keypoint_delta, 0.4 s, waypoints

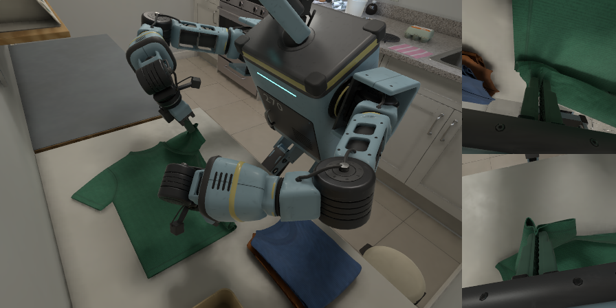R -96 498 704, 35 90 27, 61 -1 -79, 3. L 22 585 455, 49 81 33, -56 0 83, 4. Base. Camera 626, 4 65 76, 100 -6 0

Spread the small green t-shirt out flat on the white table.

R520499514497500503502500496 L519500513498500505503500497 B523500500
